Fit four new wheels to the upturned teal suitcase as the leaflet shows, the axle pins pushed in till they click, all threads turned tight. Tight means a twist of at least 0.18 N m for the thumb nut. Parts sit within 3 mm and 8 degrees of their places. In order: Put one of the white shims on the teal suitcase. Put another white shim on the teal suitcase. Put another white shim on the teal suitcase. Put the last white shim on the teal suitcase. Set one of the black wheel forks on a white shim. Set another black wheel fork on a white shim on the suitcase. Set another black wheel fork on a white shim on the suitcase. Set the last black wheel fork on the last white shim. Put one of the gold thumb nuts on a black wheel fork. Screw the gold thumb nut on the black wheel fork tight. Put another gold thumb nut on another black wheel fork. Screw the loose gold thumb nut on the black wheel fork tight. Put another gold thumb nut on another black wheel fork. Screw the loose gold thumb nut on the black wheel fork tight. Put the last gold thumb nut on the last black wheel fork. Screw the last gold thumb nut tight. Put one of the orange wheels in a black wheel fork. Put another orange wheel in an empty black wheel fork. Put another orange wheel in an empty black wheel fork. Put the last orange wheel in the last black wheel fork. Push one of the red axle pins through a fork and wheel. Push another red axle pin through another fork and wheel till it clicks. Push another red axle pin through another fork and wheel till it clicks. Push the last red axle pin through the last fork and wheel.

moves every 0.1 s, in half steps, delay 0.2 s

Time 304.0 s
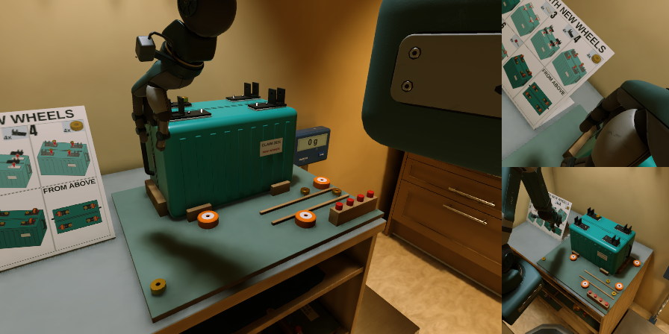C524 R457541361492599494422498562023t515520624i516573625m506543574e508408335

R509586425508472493500
R508590430506472494500
R507592439507476496500
R507592447505478496500
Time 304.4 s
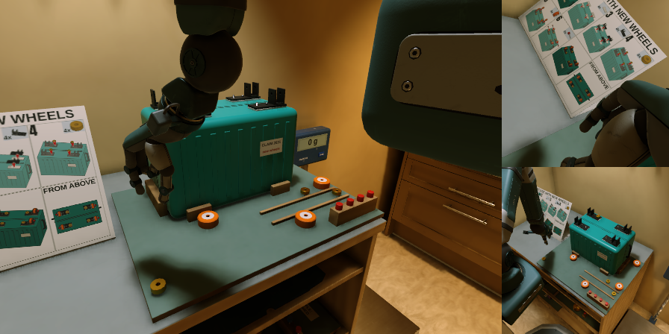C524 R460559346498600498410499544023t515520624i516573625m506543574e495422333

R506586462503484497500
R502572476502492499500
R501544489
R501516496500498500500
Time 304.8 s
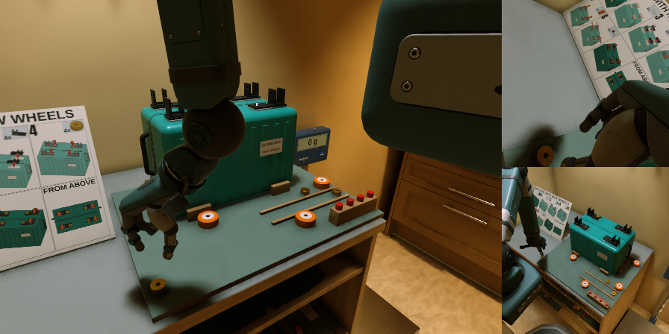C524 R461578336501600502405500532023t515520624i516573625m506543574e486439331

hold
hold
hold
hold
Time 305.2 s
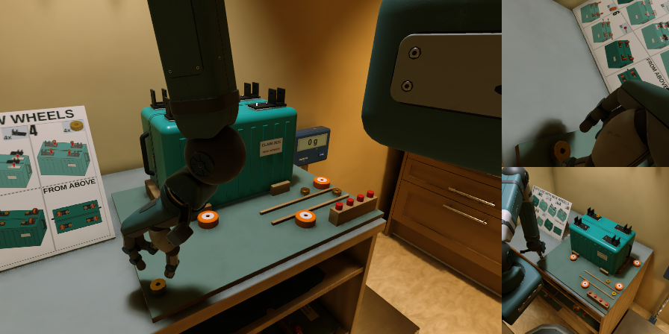C524 R461582335501600502405500530023t515520624i516573625m506543574e486441330

hold
R498498501
hold
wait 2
R501518502
